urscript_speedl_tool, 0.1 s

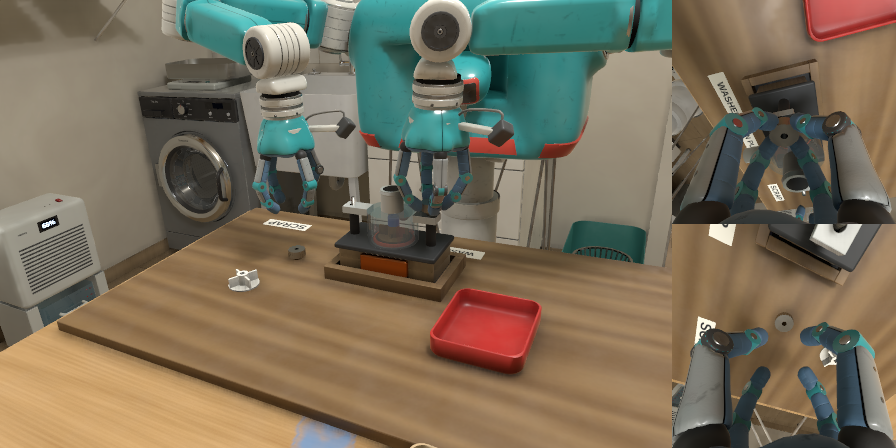R -85 273 761, 0 100 0, -77 0 -63, 44, tips 0 -28 123, 29 0 123, 0 29 123, -28 0 123. L 108 253 667, -5 100 4, 4 4 -100, 19, tips 0 16 122, 16 0 122, 0 -16 122, -16 0 123. Base. Camera 383, -3 38 92, 100 7 0

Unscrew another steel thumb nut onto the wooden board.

speedl(in_tool([0.000, 0.000, 0.000, 0.00, 0.00, 0.00]), a=5) # right
rq_move(167) # right
set_thumb([0.000, 0.000, 0.000]) # right
set_index([0.000, 0.000, 0.000]) # right
set_middle([0.000, 0.000, 0.000]) # right
set_ring([0.000, 0.000, 0.000]) # right
speedl(in_tool([-0.004, 0.001, -0.001, 0.01, 0.00, -1.59]), a=5) # left
rq_move(246) # left
set_thumb([0.000, 0.000, 0.000]) # left
set_index([-0.009, 0.010, 0.002]) # left
set_middle([0.000, 0.000, 0.000]) # left
set_ring([0.006, 0.010, -0.005]) # left
set_base([0.000, 0.000, 0.00])
